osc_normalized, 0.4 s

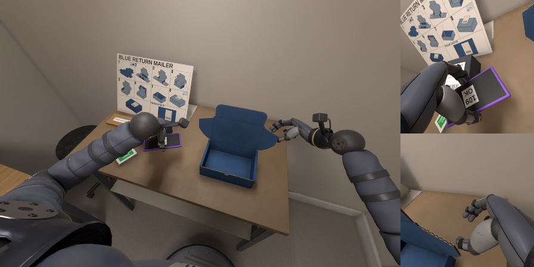R 606 -131 137, 0 71 -71, 100 0 0, 39, tips 15 20 124, 23 74 125, 7 74 125, -10 40 66, -21 39 59. L 462 283 120, 3 1 -100, -89 -46 -3, 65, tips 15 -4 124, 23 -84 125, 6 -84 125, -10 -43 56, -22 -42 51. Base. Head 17 49. Camera 125 24 613, 63 20 -75, 30 -96 0

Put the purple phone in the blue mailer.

[0.000, 0.000, 0.000, 0.000, 0.000, 0.000, 0.18, 0.000, 0.000, 0.000, 0.000, 0.000, 0.000, 0.000, 0.000, 0.000, 0.000, 0.000, 0.000, 0.000, 0.000, 0.000, 0.033, -0.595, 0.003, 0.002, 0.008, -0.366, -0.06, 0.000, 0.000, 0.000, 0.000, 0.000, 0.000, 0.000, 0.000, 0.000, 0.000, 0.000, 0.000, 0.000, 0.000, 0.000, 0.000, 0.000, 0.000, 0.000, 0.000]
